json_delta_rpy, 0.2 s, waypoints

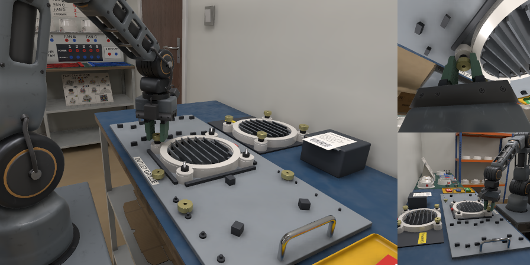R 364 183 861, 0 0 -100, 77 -64 1, 26. Base. Camera 132 -475 1129, 45 82 -35, 88 -47 3

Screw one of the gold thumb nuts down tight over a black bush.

{"arm": {"position": {"x": 0.1, "y": 0.0, "z": 0.2}, "rotation": {"roll": 0.1, "pitch": -0.2, "yaw": -28.2}, "grip": 0.00}, "base": {"forward": 0.1, "left": 0.0, "turn_left": 0.0}}
